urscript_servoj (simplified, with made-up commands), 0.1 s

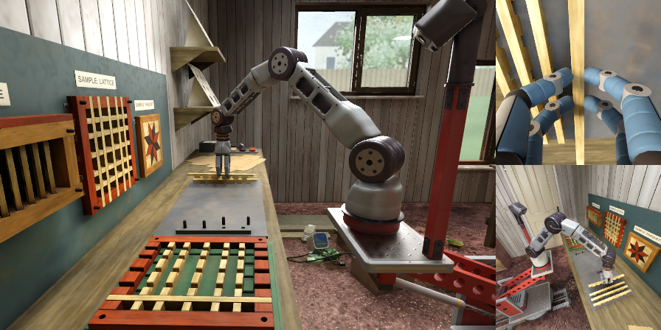R joints 41 43 83 0 54 -128, 777 -422 922, 1 0 -100, 4 100 0, 9, tips 19 -12 146, 18 13 146, -18 13 146, -18 -12 146. Torso joints 395. Camera 657 808 1245, 1 -97 -23, -100 -1 0
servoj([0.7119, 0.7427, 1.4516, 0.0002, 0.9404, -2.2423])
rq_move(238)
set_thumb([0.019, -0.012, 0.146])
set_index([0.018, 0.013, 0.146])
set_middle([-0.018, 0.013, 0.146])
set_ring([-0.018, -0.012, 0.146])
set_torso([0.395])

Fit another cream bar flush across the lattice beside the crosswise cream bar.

servoj([0.6737, 0.6856, 1.5258, 0.0000, 0.9251, -2.2036])
rq_move(255)
set_thumb([0.019, -0.003, 0.142])
set_index([0.018, -0.001, 0.141])
set_middle([-0.018, 0.001, 0.141])
set_ring([-0.018, 0.001, 0.140])
